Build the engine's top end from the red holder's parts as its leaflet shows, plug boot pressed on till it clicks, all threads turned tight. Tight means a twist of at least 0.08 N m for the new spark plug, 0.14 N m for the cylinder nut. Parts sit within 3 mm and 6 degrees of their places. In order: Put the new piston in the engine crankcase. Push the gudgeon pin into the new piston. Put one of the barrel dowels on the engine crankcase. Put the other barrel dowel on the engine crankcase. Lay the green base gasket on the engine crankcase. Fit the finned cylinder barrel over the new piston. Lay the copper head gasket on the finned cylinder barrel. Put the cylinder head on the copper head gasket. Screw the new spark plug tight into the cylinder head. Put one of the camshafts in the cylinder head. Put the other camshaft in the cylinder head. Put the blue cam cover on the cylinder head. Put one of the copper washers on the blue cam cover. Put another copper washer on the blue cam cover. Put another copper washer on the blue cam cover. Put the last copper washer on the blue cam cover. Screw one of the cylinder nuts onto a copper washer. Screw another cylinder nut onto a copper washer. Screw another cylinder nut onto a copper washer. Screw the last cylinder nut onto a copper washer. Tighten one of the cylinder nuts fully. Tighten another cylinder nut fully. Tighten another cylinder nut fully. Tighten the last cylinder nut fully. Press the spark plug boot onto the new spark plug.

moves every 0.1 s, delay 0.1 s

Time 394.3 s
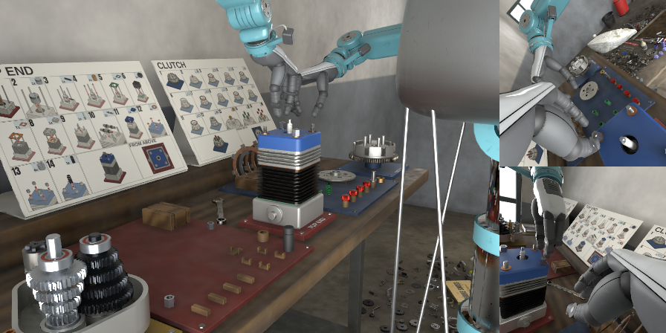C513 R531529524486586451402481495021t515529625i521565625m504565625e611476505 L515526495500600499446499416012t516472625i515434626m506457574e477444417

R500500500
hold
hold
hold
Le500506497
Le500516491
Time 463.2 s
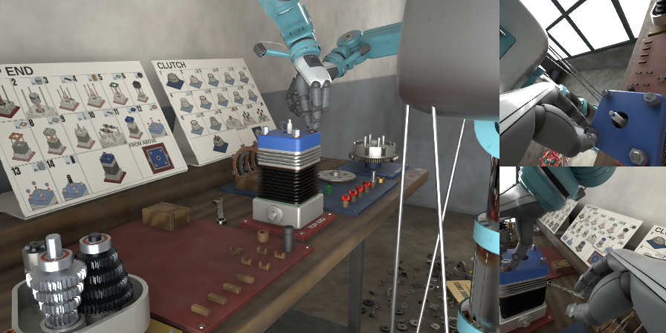C513 R531529524486586451402481495021t515529625i521565625m504565625e611476505 L529531485500600500455500589004t516466624i516440627m506456564e509464443

L500500500500458500500t500505500i499496499
L499501500500452500500t499506500i499492498m500500502
L499501500500450499500t500504500i500492498m500501507
L500500499501450499500t500501500i500496499e469513457
L500500499500450500500i500500501m500500504
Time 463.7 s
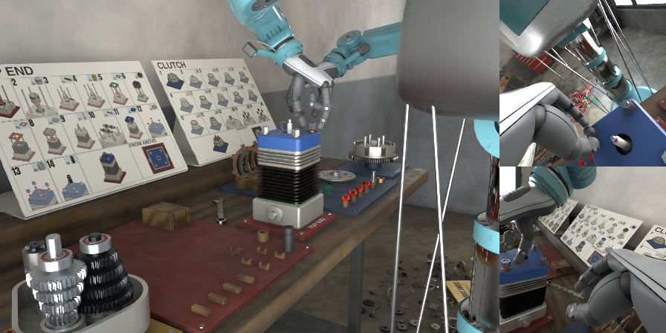C513 R531529524486586451402481495021t515529625i521565625m504565625e611476505 L529531486500600500404500529013t515472624i515432625m506456568e495470426

L500500499500450499500m500499503
L500500499500450499500i500502500m500500502
L500500499500450500500m500501503
L501500499500450500500m500500502
L501500500501451499500m500500502
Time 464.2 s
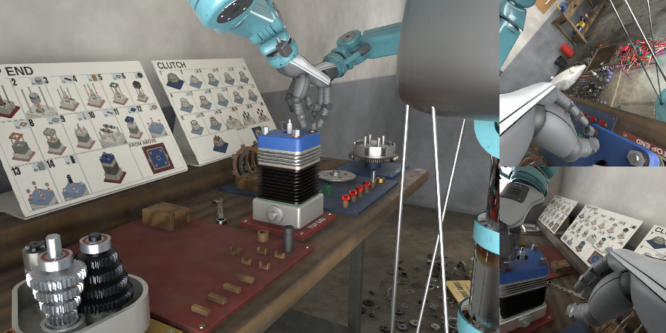C513 R531529524486586451402481495021t515529625i521565625m504565625e611476505 L529531485499600500420499441012t515472624i515434625m507457573e487475404

L501500500501452499500
L501500500500451499500
L501500500500450500500
L500500501500450500500
L500500501500449500500
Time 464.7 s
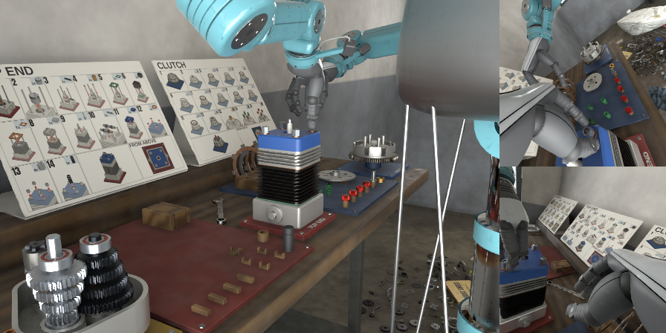C513 R531529524486586451402481495021t515529625i521565625m504565625e611476505 L530531485500600500497500400012t515472624i515434625m507457574e496488396

L500501501500449500500
L500501501500449501500
L500501500499449501500e546518526
L501501500499450500500
L500501500499450500500
